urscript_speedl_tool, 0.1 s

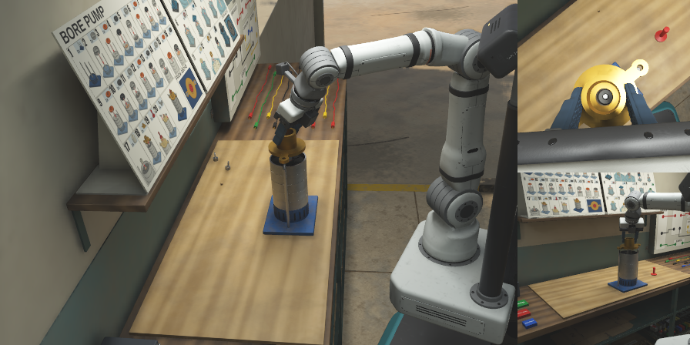R 13 618 1201, -35 87 35, 69 0 72, 50. Base. Camera 871, -4 51 86, 100 9 0

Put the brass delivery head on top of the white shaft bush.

speedl(in_tool([-0.011, -0.002, 0.016, 0.00, 0.00, 0.00]), a=5)
rq_move(163)
set_base([0.000, 0.000, 0.00])
